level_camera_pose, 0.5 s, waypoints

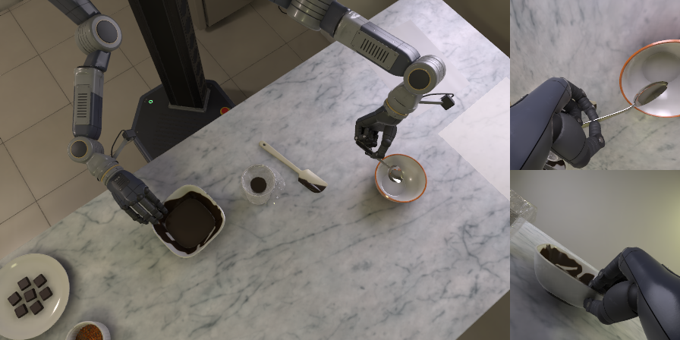R -242 953 242, 56 69 -46, 51 -72 -47, 2, tips 15 35 124, 21 50 126, 4 53 124, -12 63 121, -28 50 109. L 274 878 349, -23 53 -82, 27 -77 -57, 0, tips 18 -40 105, 20 -51 107, 6 -45 62, -10 -43 56, -22 -42 51. Camera 1003, -1 94 35, 100 1 0
R440738311556569454551428453002t500500500i500500500m500500500r500500500l500500500 L569720337477553418527423443000t500500500i500500500m500500500r500500500l500500500

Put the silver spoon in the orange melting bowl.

R440738310556570455551428453000t503515495i500498498m500499500r500498499 L572724334478550416531422445000t503488494i502511494l500500499
